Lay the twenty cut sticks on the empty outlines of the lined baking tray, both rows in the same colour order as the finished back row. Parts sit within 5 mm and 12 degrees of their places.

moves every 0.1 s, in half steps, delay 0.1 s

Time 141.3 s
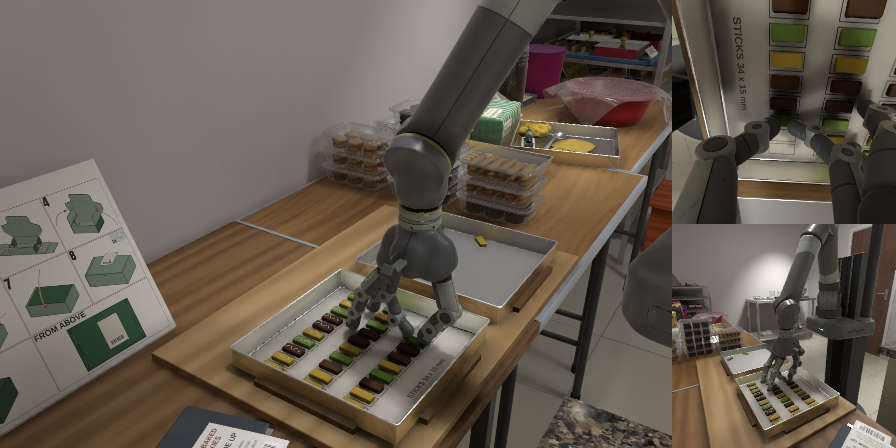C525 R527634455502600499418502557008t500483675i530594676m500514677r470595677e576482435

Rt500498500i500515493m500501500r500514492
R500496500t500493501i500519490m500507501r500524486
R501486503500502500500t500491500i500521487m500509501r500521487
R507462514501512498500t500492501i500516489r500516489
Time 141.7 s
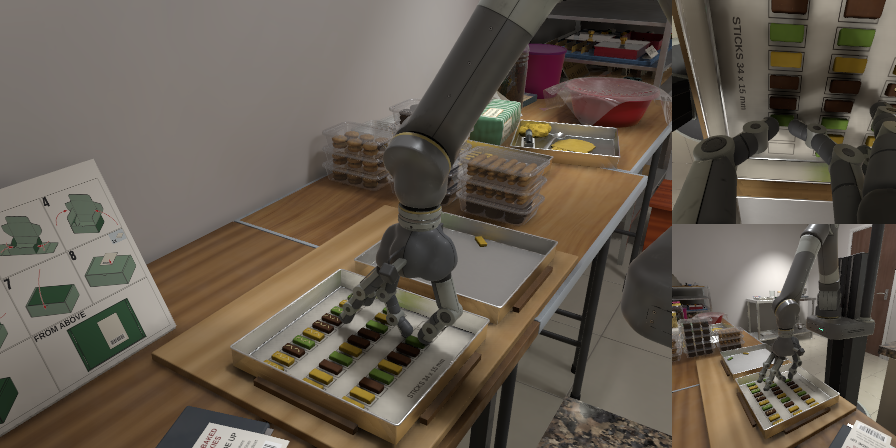C525 R527633455501600499418502557014t500480676i530610669m500517677r470612667e576482435

R516442529500526496500i500512490r500507494
R529440557496550489500t500498500r500508493
R543454585493570486500i500504496m500501500r500505496
R556476610491584485500r500504496
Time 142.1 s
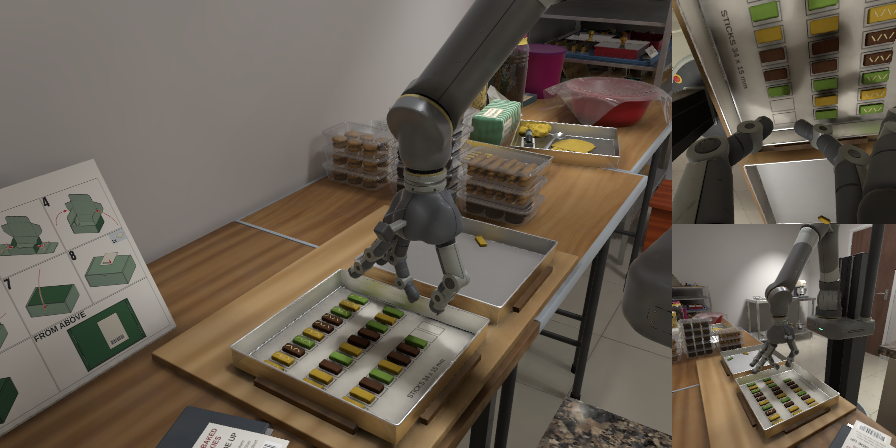C525 R532622465506600496438506578025t500474676i530620661m500523678r470622660e583477436

R565494623489592486500r500502498
R568502627486596487500
R569502625485594489500
R565504614485588493500i500505496
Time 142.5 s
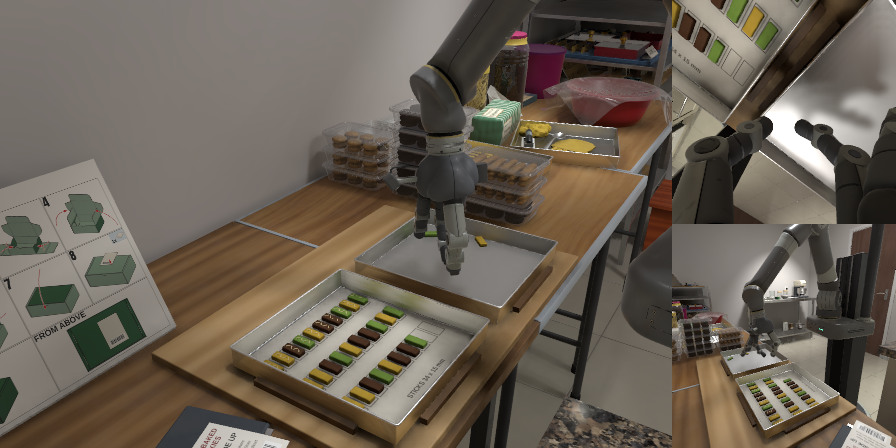C525 R546620491508598481504518598026t500474676i530621660m500523678r470625657e581479447

R560506597486580496500
R543508570490558498500
R525508542494534499500i500501499
R510504517497516501500
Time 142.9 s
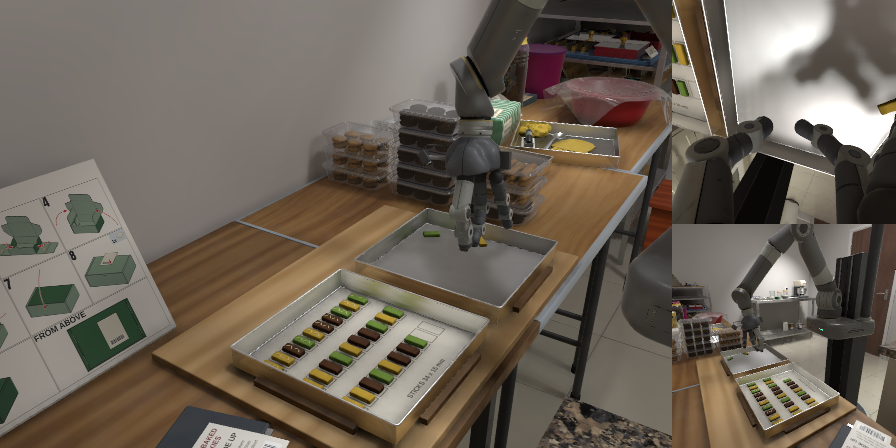C525 R557621509498595470553527581026t500474676i530625656m500524678r470625657e579485462

R503502503
R501500498
hold
R500504500
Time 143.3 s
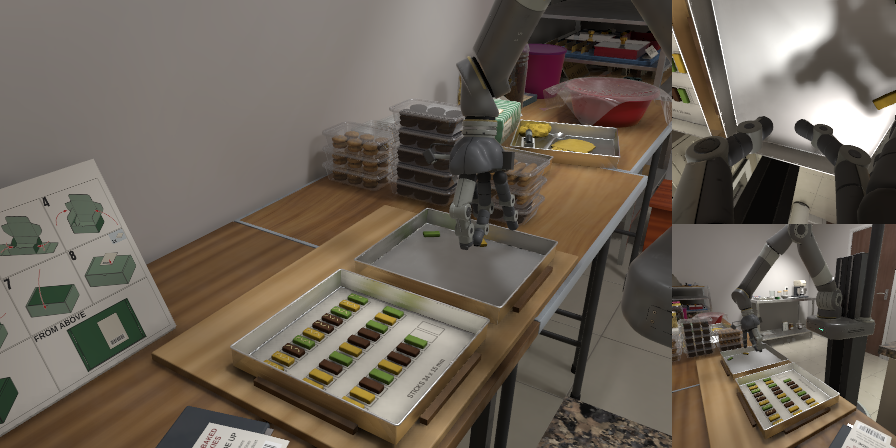C525 R558622510496595469556528578026t500474676i530625656m500524678r470625657e579485465

R500522500e483512503
R501538498
R499540497
R500530500
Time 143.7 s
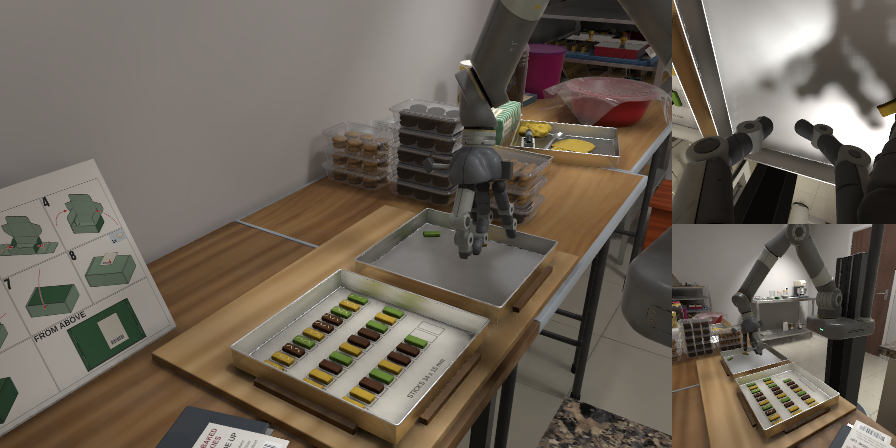C525 R558627510496595469556527578026t500474676i530625656m500524678r470625657e576488466

R491514500
R478504499i500499501
R464502497
R455500498
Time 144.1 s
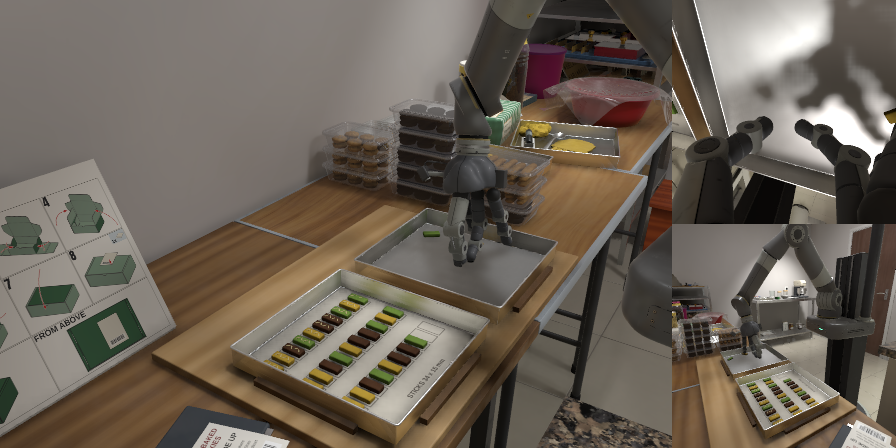C525 R555630510496595470556527578026t500474676i530627655m500524678r470625657e574490467

R451500496i500498502
R450502495i500497503
R449502497
R452500499i500496503
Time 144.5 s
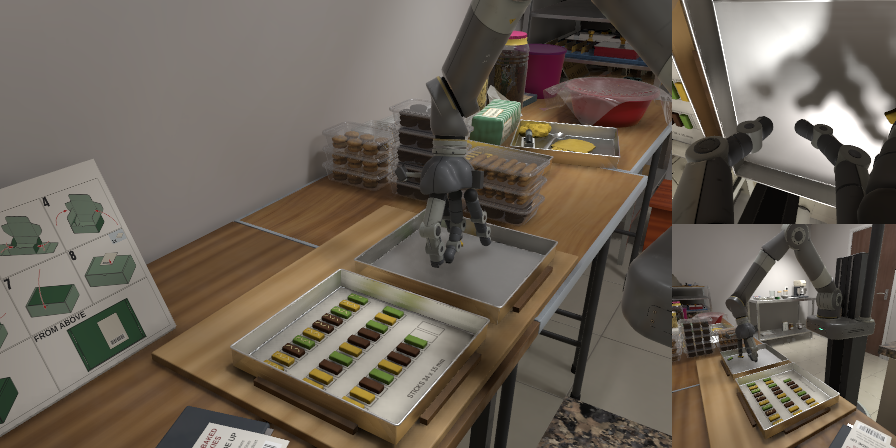C525 R544630509496595470556527578026t500474676i530627655m500524678r470625657e570493465

R462500496
R473500497
R485492500
R497484501i500496503
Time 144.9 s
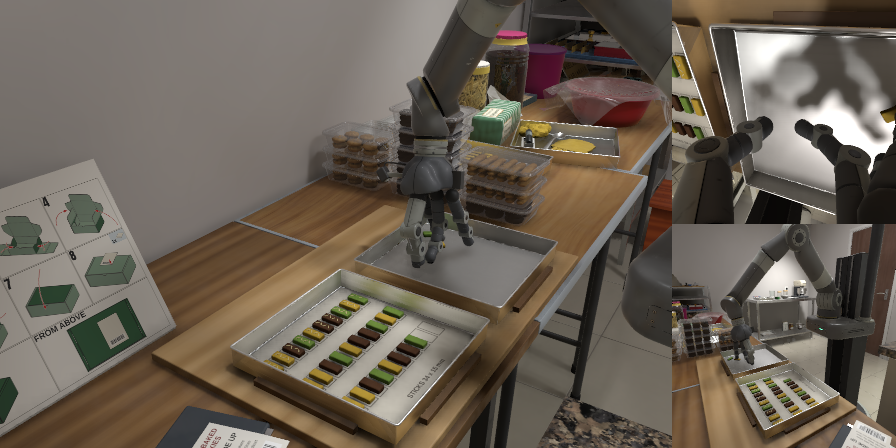C525 R537630509496595470556526578026t500474676i530624657m500524678r470625657e567495464

R503476503500498500500i500499501
R506474511502492501500i500501499
R511478535509474500500i500502499
R522486563517456501500i500502499
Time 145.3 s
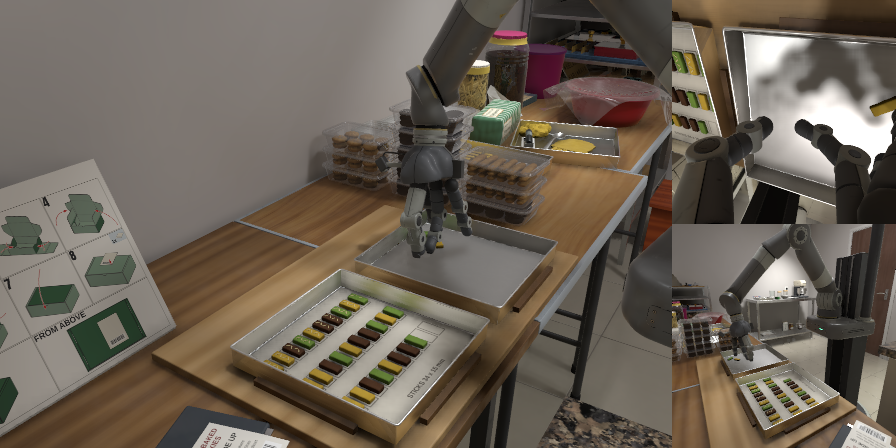C525 R537625511498596471552526582026t500474676i530623658m500523678r470625657e569493463

R533492589526438505500
R541498604530426507500
R537508593527432508500
R531518573520448509500
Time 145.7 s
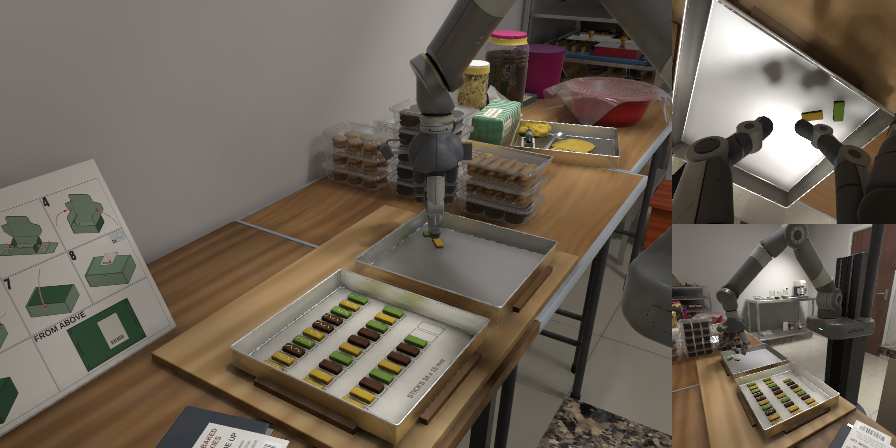C525 R545624531503600491506509599026t500474676i530625657m500524678r470625657e572492467

R520520544513470506500
R509518519507488503500
R500512504504496502500
hold
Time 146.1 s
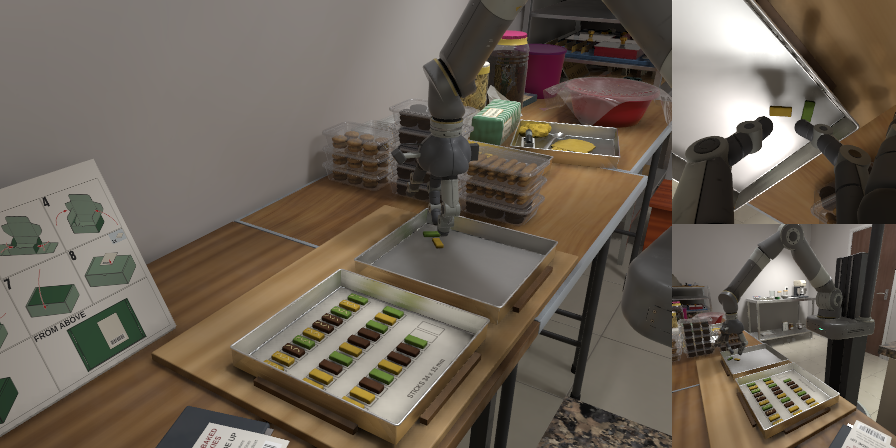C525 R548628539500600499486501599026t500474676i530625657m500524678r470625657e575492472

hold
hold
R498518495500508500500t500504500m500496500
R496534494500512500500
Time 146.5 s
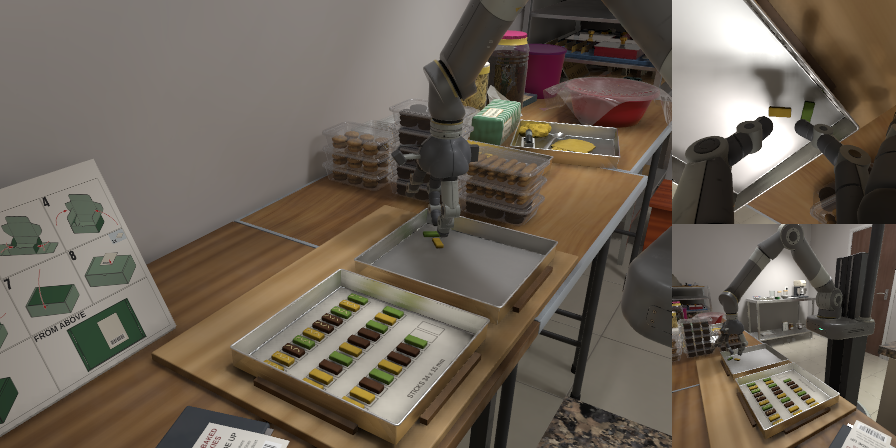C525 R548628539500600499487501599026t500474676i530625657m500523678r470625657e575492472

R495534496500508500500t500505500m500495500
R498520499t500505500m500495500
R500508500t500504500m500495500
Rt500500501m500499500
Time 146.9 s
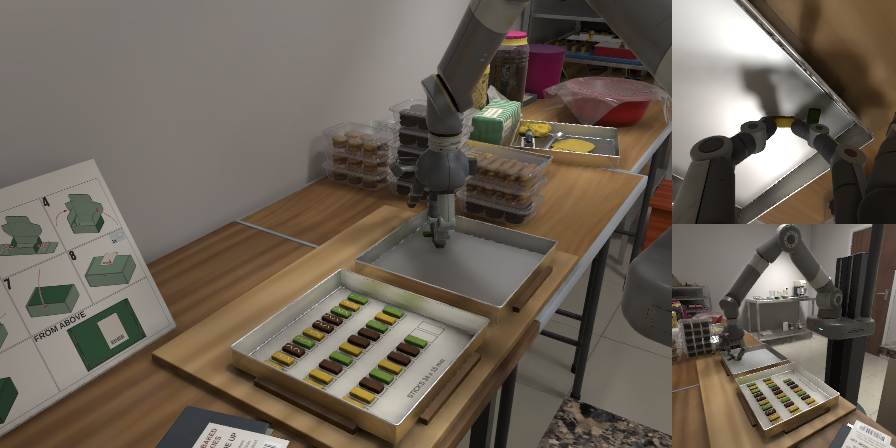C525 R548634539500600499492501600016t500479676i530625657m500519678r470625657e572495474

Rt500503499i500499501m500495498r500498502
Rt500505499i500494505m500491497r500493506
Rt500505498i500491508
Rr500493506
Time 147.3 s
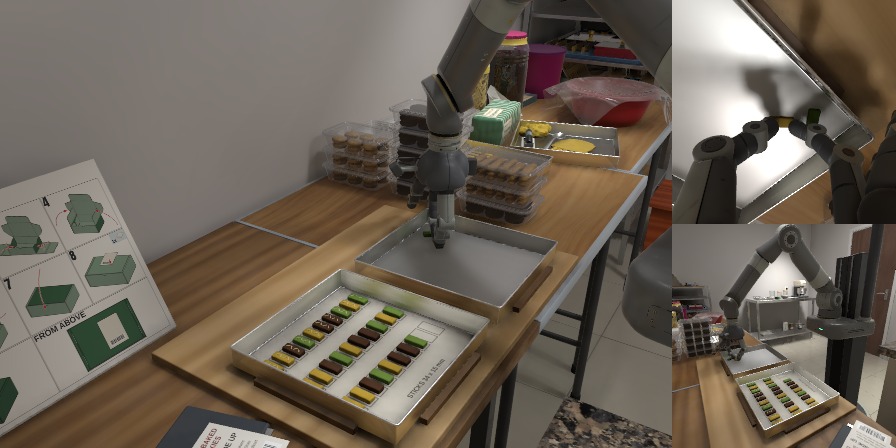C525 R547634539500600499492501600011t500481675i530622660m500516677r470621660e572495474

R500498500i500492506r500492506
R500492500i500492506r500492506
R502480501i500492506r500492506e499492487
R502470501i500492505r500492505e503488484
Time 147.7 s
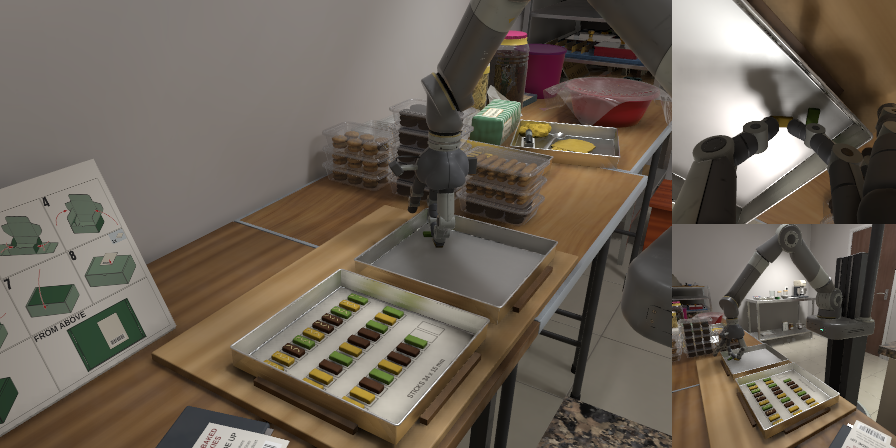C525 R547633539500600499492501600009t500482675i530612667m500514677r470612667e572495473

R499478497i500497502e505490489
R500494500e502498496
Ri500497501r500496502
Ri500497501r500495503
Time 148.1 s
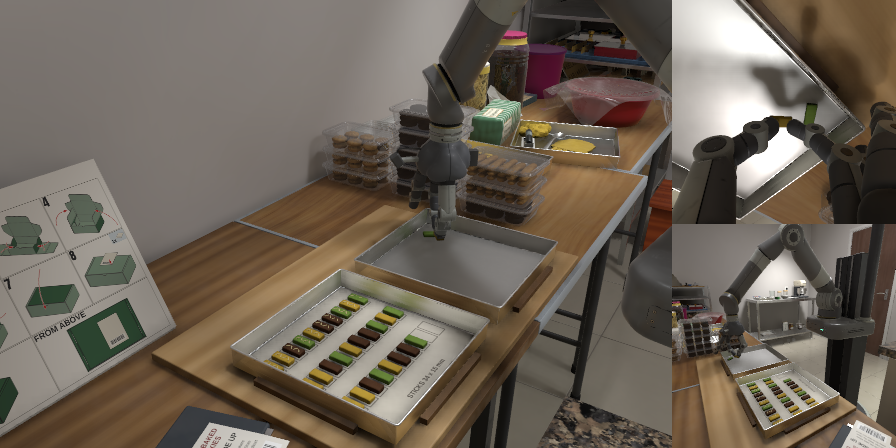C525 R547629539500600499492501600008t500482675i530608670m500513677r470605672e573493471

R500496500
R500486496i500495503r500495502
R498474486500498500500i500493503r500498501
R492460459500490500500
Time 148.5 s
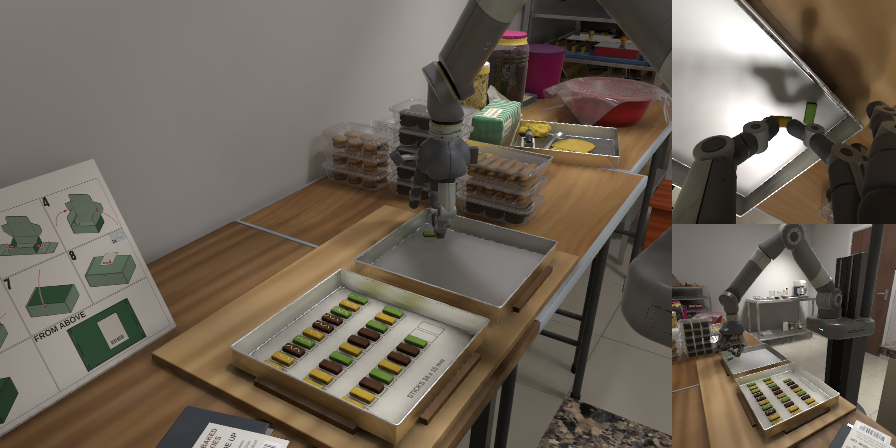C525 R547627538500600499491501600008t500482675i530602673m500513677r470599675e573492470

R485454430500482500500r500497501
R478468398500472500500i500497501r500498501
R473488379499462497500
R471498369499454497500r500497501
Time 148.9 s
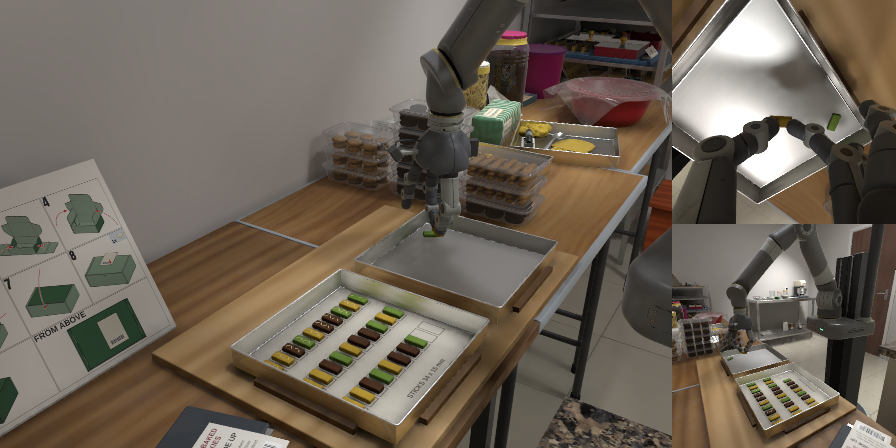C525 R544620520500600500475500597008t500482675i530596675m500513677r470597676e579484460

R472500367498450499500r500498501
R473500365498450499500
R470500366498450499500
R470502366498454499500
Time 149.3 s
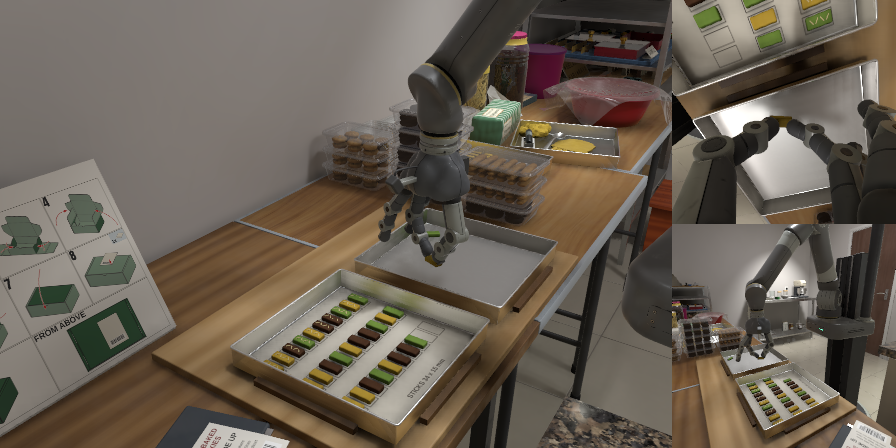C525 R537620491501600500441501581008t500482675i530595676m500513677r470596676e585477448

R474504372498460499500
R478518392498468499500
R481532415498478499500
R490546449498488499500
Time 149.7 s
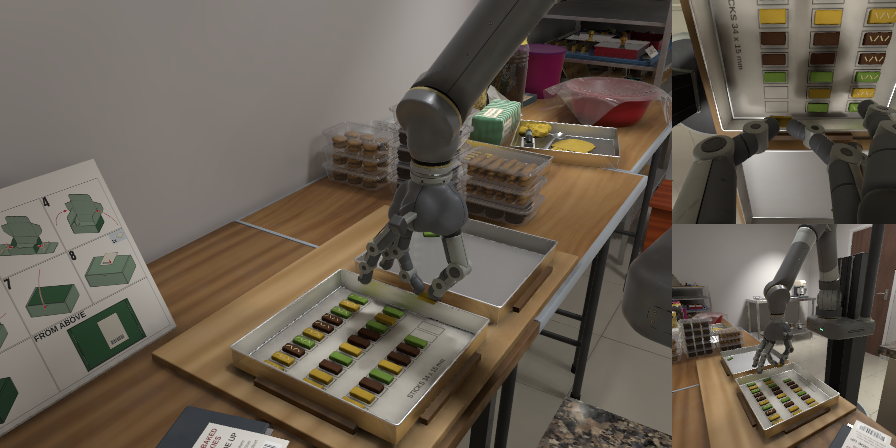C525 R532622465501600500420501561008t500482675i530595676m500513677r470596676e586476439

R496550479
R500540496
R499526502499500502500
R500516500
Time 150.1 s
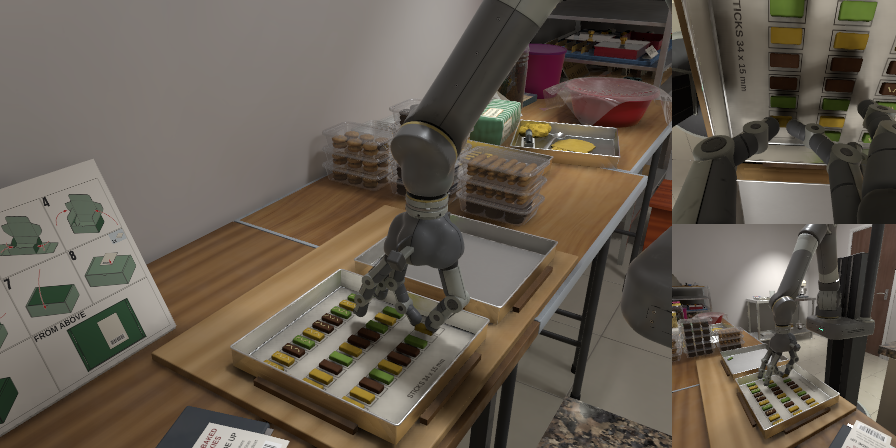C525 R530632460502600499418502558008t500482675i530595676m500513677r470596676e579480437

R502510501
R501506503
hold
hold
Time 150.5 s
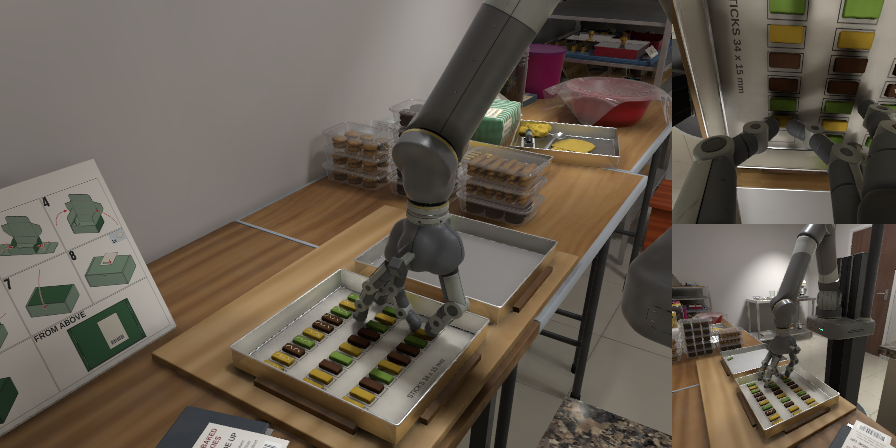C525 R531634460501600499418501558008t500482675i530595676m500513677r470596676e577481438

R500502500t500504499m500495498
Rt500501500i500507497m500499499r500507496
R500496500t500496500i500520489m500505500r500520488
R500486500t500493501i500523486m500510501r500520488
R500462504500502500500t500492501i500520487m500510502r500516489
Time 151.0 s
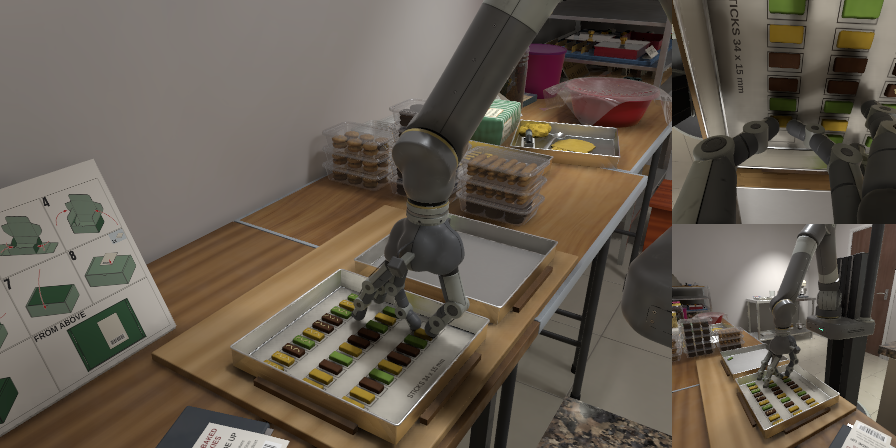C525 R530633460501600499418502558008t500482675i530602673m500514677r470602673e578481438

R503440512499506497500i500514489m500507501r500514489
R509440539498522495500
R516454568498538490500e510494507
R522476602494560484500
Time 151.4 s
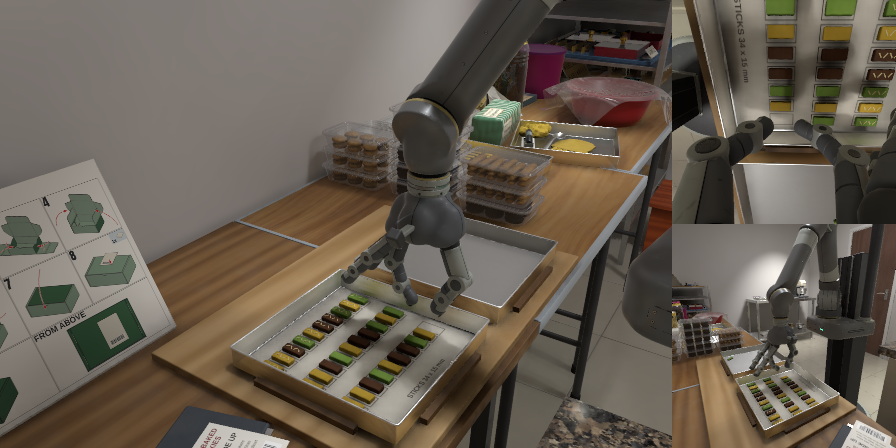C525 R532623464503600499423503564025t500475676i530623658m500523678r470623659e585476438

R527494626491578481500
R532502639488588482500
R534502640485590485500
R535504632483580488500
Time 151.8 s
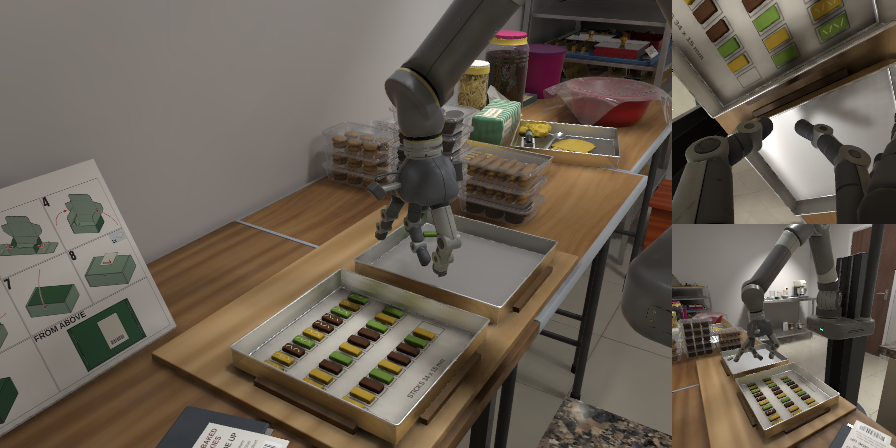C525 R537620490512599488469515594026t500474676i530625657m500524678r470625657e577482447

R533508618486566492500
R524508583491548496500
R516508549495528498500
R506504520498512499500
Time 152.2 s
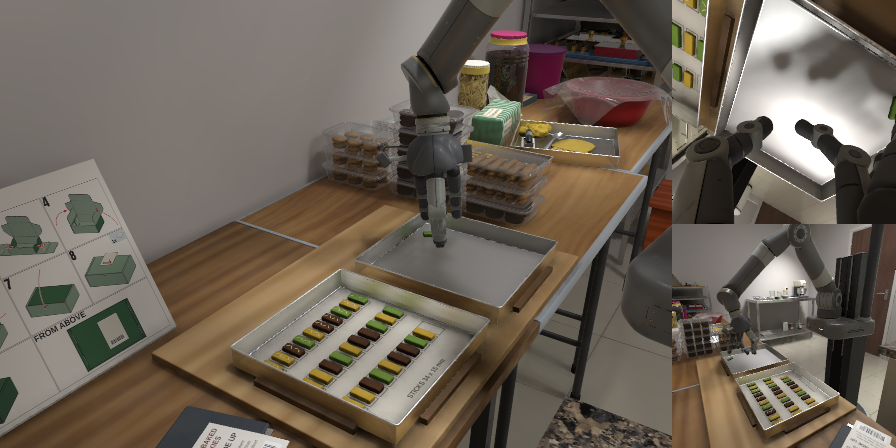C525 R544621514508595471521527594026t500474676i530625657m500524678r470625657e571492465

R501502507
R500500500502500501500
hold
R500502500
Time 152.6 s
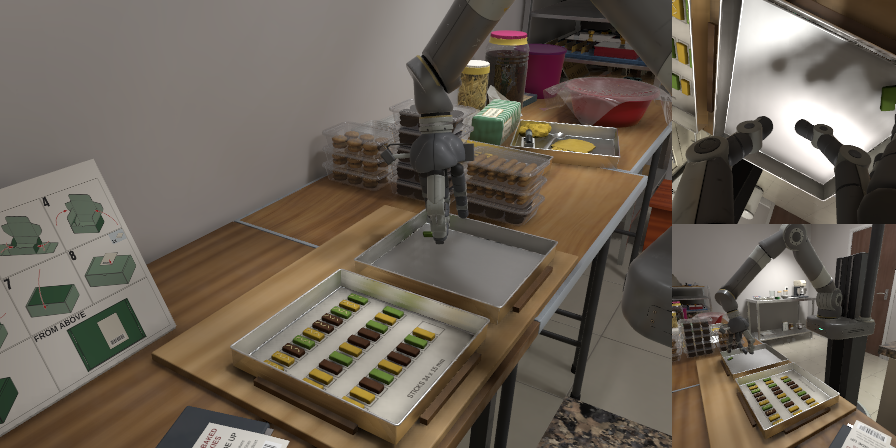C525 R545622517507595470526527593026t500474676i530625657m500524678r470625657e571493467

R500520500
R500540500
R500542500
R501528498
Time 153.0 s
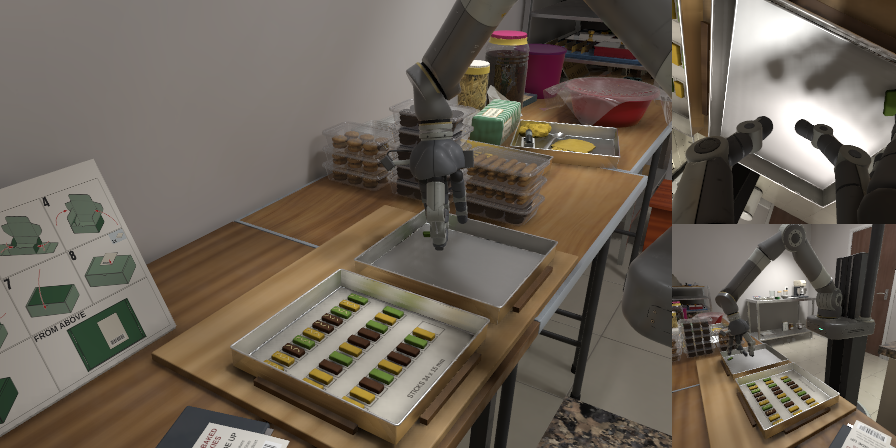C525 R545626517507595470526527593026t500474676i530625657m500524678r470625657e569495469

R496514489
R488504477
R480502462i500498502
R475500452
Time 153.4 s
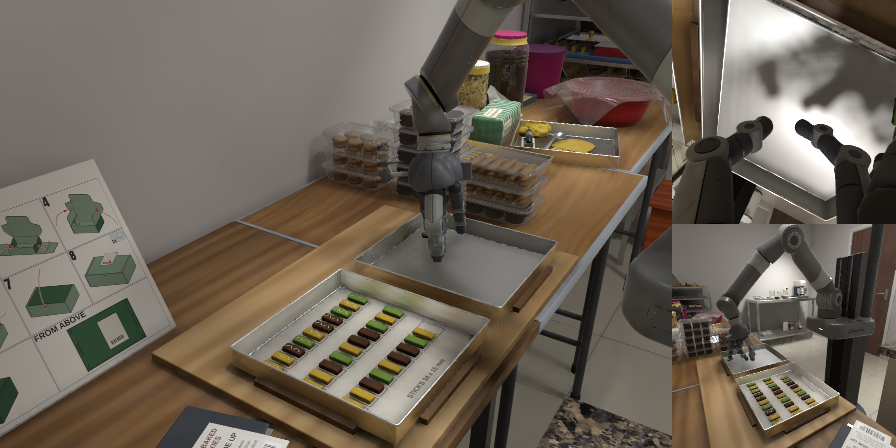C525 R544630515507595471526527593026t500474676i530627655m500524678r470625657e567497468

R473500448i500497503
R474502449i500497503e492496470
R479500460e492498474
R484498471
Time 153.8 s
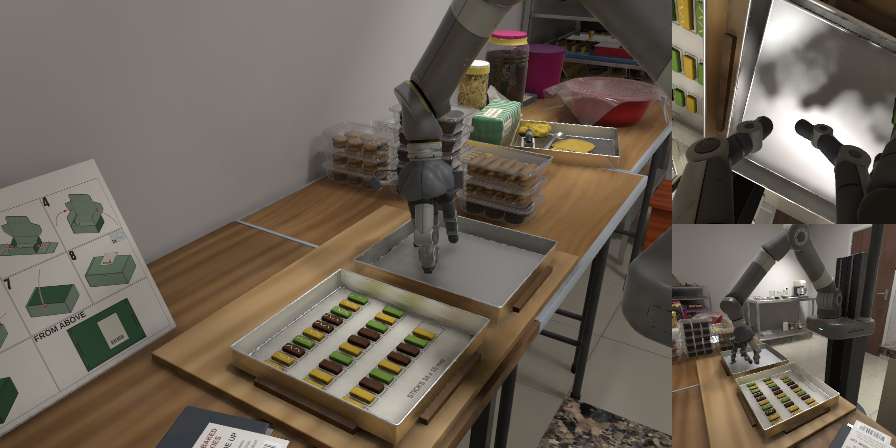C525 R538630504507595471526526593026t500474676i530626655m500524678r470625657e566495462

R493492486i500498502
R499484497497502501500
R502476510502514501500i500499501
R505474522506530501500i500500499
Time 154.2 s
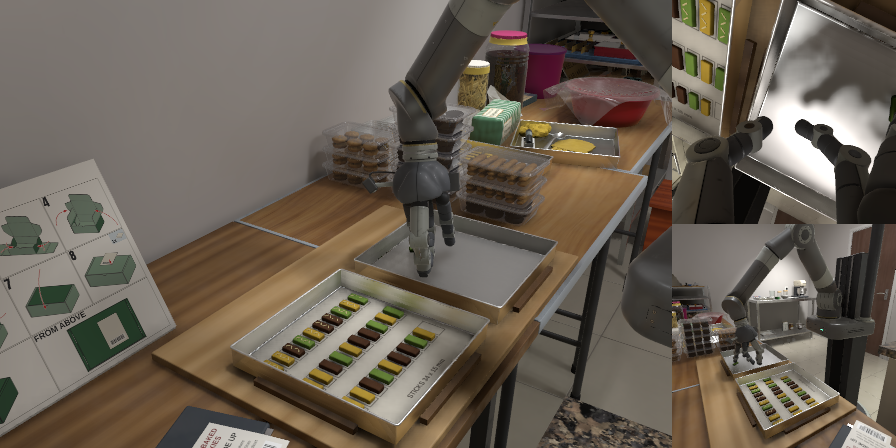C525 R536628500506595471527527593026t500474676i530624657m500524678r470625657e567493459

R507478543513554501500
R509486563518576499500
R507492582519588496500i500505496
R506498595521590492500i500505496
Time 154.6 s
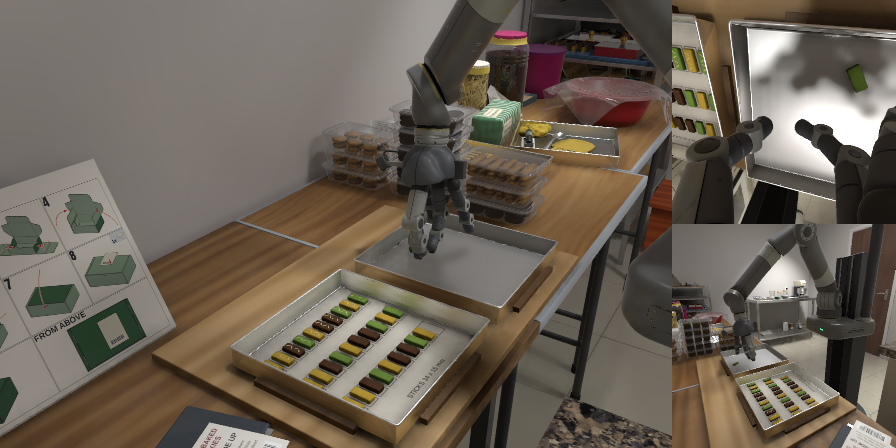C525 R537624509496598479560519577026t500474676i530620661m500524678r470625657e569490456

R502510589520590489500
R499520572516584488500e441556476
R499522548512564488500e446554478
R498518530508542492500e463538486
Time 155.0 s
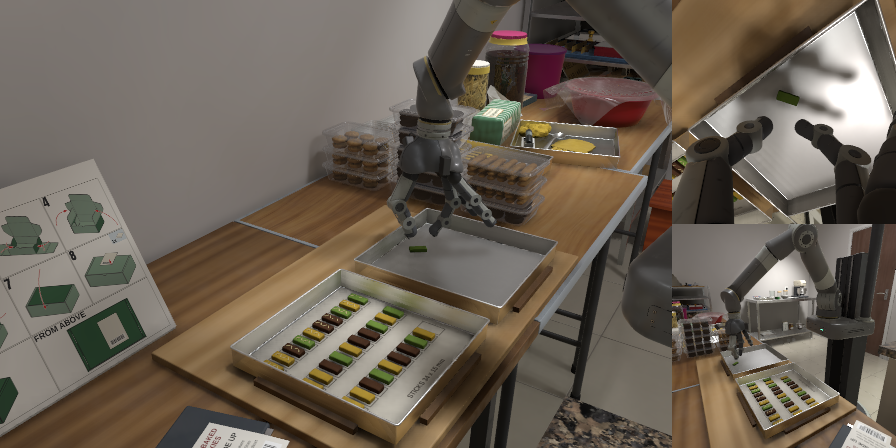C525 R538625528496600496597505524026t500474676i530624657m500524678r470625657e560498454

R500508515506520496500e482518492
Re495506496
hold
hold
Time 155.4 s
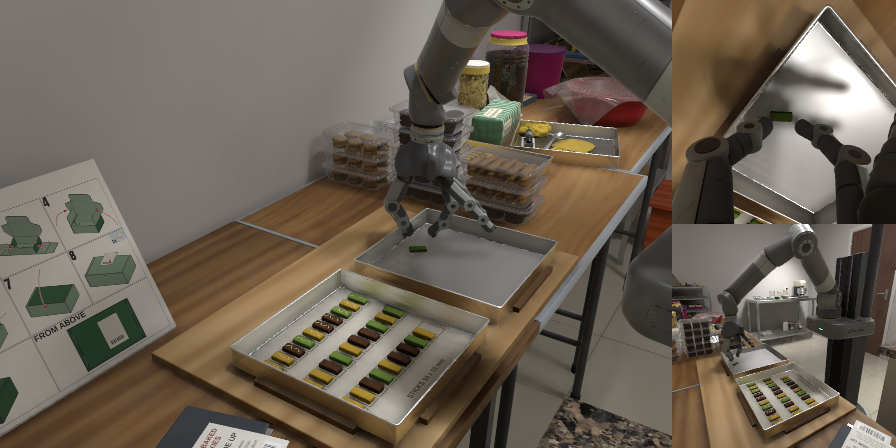C525 R538628532499600500600501504026t500474676i530625657m500524678r470625657e555504452

R500520496t500505500m500496500
R500536491m500495500
R501534494t500505500
R499518497t500505500m500495500
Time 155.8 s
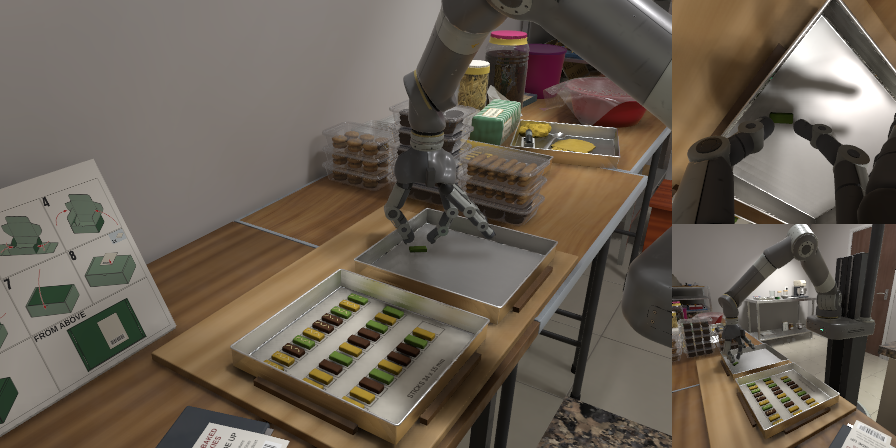C525 R538632531500600500600500504021t500477676i530625657m500521678r470625657e554505452

R500508500t500505500m500495500
Rt500503499i500499501m500496499r500499501
Rt500505498i500496504m500492497r500494505
Rt500505498i500492506m500491497r500493506
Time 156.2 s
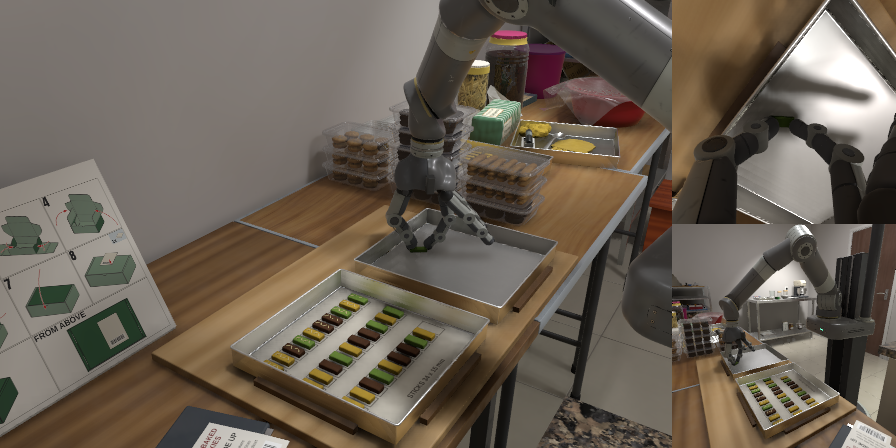C525 R538634531499600501600501504011t500482676i530625657m500517678r470625657e553506453

Ri500492507r500493506
Ri500492506r500492506
R501498498i500492506r500492506
R501492498i500492506r500492506
